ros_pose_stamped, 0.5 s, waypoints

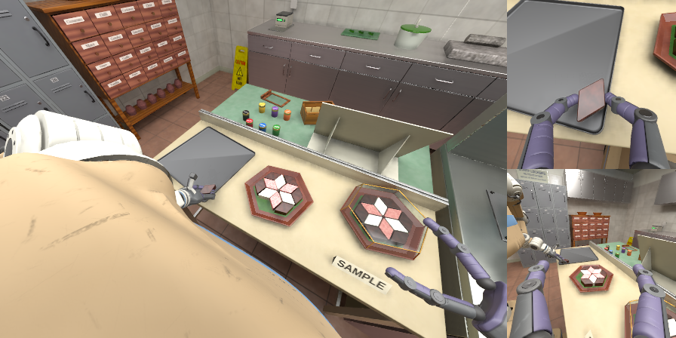R 326 -108 299, 17 98 -7, 98 -17 -2, 126, tips 0 -74 146, 0 74 147. L 193 441 27, 64 26 -72, 37 -93 0, 36, tips 0 27 146, 0 -26 146. Base. Head 44 52. Camera 67 53 631, 44 43 -79, 69 -72 0
right_pose: {position: {x: 0.3258, y: -0.1084, z: 0.2994}, orientation: {x: -0.566, y: -0.464, z: -0.517, w: 0.444}}
right_gripper: {position: 0.1261}
right_thumb: {thumb_x: 0.0000, thumb_y: -0.0744, thumb_z: 0.1461}
right_index: {index_x: 0.0000, index_y: 0.0736, index_z: 0.1467}
left_pose: {position: {x: 0.1926, y: 0.4414, z: 0.0270}, orientation: {x: -0.911, y: -0.175, z: -0.367, w: 0.071}}
left_gripper: {position: 0.0362}
left_thumb: {thumb_x: 0.0000, thumb_y: 0.0269, thumb_z: 0.1459}
left_index: {index_x: 0.0000, index_y: -0.0259, index_z: 0.1464}
base: {forward: 0.0000, left: 0.0000, turn_left: 0.000}
head: {pan: 0.765, tilt: 0.909}

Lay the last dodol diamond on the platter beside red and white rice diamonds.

right_pose: {position: {x: 0.3252, y: -0.1086, z: 0.2996}, orientation: {x: -0.565, y: -0.464, z: -0.518, w: 0.444}}
left_pose: {position: {x: 0.1930, y: 0.4389, z: 0.0489}, orientation: {x: -0.910, y: -0.175, z: -0.369, w: 0.070}}
left_gripper: {position: 0.0212}
left_thumb: {thumb_x: 0.0000, thumb_y: 0.0221, thumb_z: 0.1449}
left_index: {index_x: 0.0000, index_y: -0.0197, index_z: 0.1450}
base: {forward: 0.0001, left: -0.0001, turn_left: 0.000}
head: {pan: 0.757, tilt: 0.907}
